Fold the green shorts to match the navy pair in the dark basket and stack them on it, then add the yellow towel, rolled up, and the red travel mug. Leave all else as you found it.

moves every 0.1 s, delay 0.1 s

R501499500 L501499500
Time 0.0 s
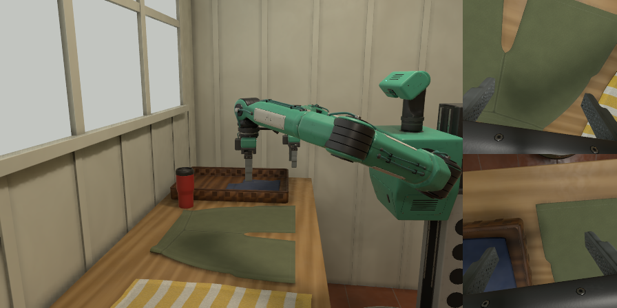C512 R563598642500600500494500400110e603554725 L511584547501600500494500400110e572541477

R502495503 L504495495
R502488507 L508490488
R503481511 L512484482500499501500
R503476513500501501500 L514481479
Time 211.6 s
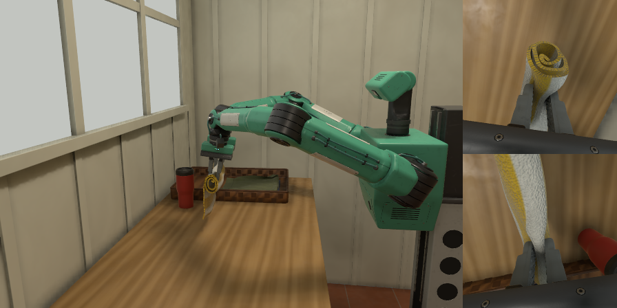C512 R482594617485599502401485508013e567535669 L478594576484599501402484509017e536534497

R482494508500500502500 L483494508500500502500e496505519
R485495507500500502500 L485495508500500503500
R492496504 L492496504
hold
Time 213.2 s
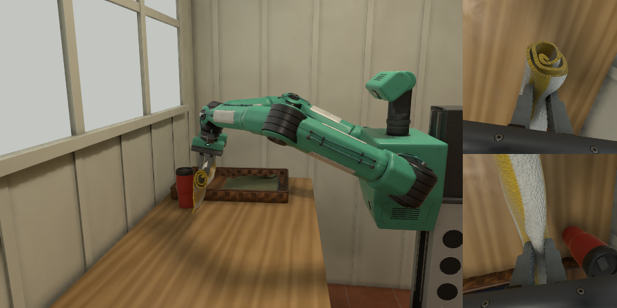C512 R474591621483598502402483508013e565536667 L471591580482598501402482509017e535534502

hold
hold
hold
hold
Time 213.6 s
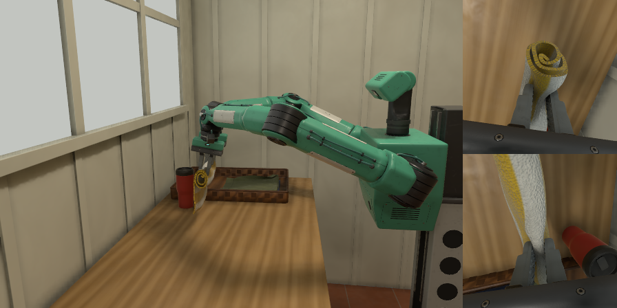C512 R474591621483598502402483508013e565536667 L471591580482598501402482509017e535534502

hold
hold
hold
hold
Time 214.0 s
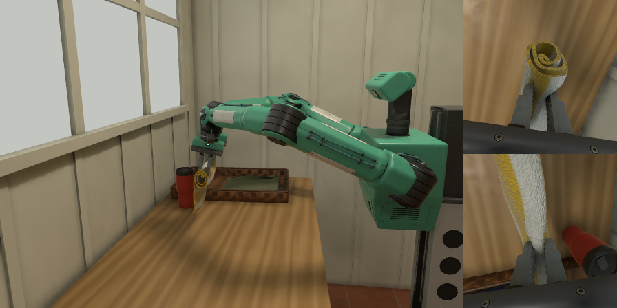C512 R474591621483598502402483508013e565536667 L471591580482598501402482509017e535534502

hold
hold
hold
hold
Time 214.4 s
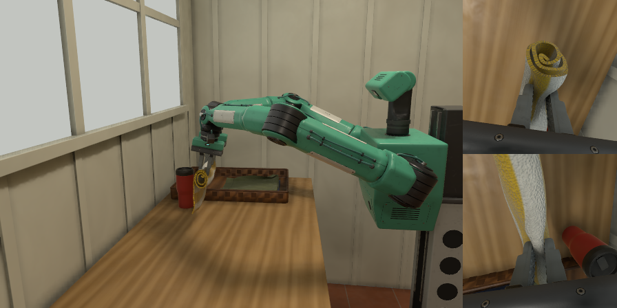C512 R474591621483598502402483508013e565536667 L471591580482598501402482509017e535534502

B500498500
B501493499
L501499500500500500500 B502485499
B503476498
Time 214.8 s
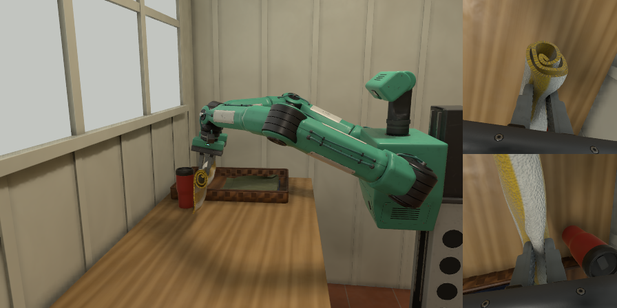C512 R474591622483598502402483508013e565536670 L471591581482598501402482509017e535535506

B504467497
B505459496
B506451495
B506446495
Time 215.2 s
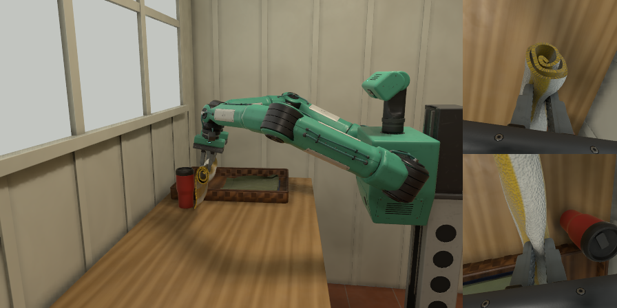C512 R476591639483598502402483509013e567536688 L472591598482598501402482510017e535535524

B507440494
B508435494
B509431493
B508430493
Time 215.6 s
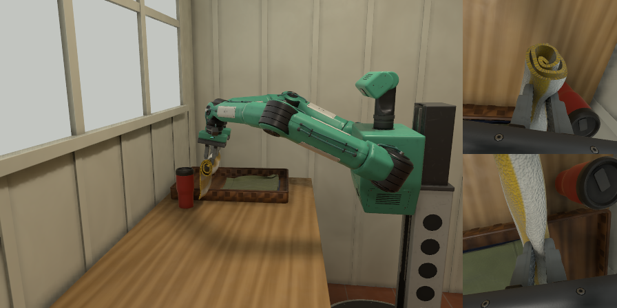C512 R478591668483598502402483511013e571536717 L474591628482598502402482512017e536535553

B508430493
B508430493
B508431493
B508434494
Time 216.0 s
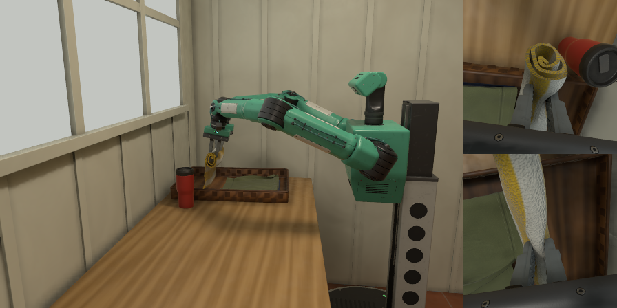C512 R482591702483598503402483513013e576536748 L477591662482598502403482514017e538535585

B508440494
L501499497500500500505 B507444494
B506451495
B505458496
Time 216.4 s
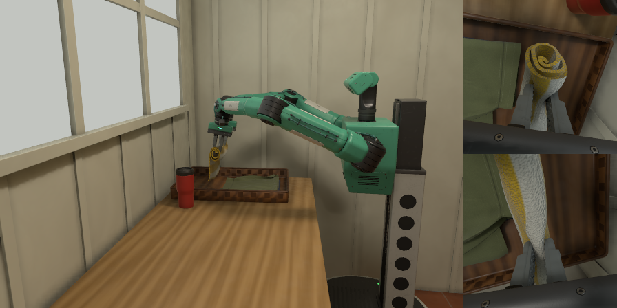C512 R486592731483598503403483515013e580536774 L480591691483598502403482515017e539535611

B504467497
B503476498
B502485499
B501493499
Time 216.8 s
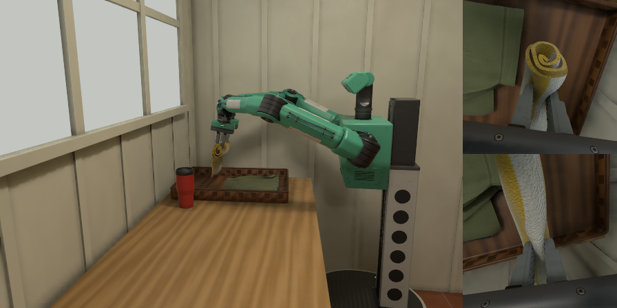C512 R488591746483598503403483516013e582536785 L482591705482598502403482516017e540535623

hold
hold
hold
hold
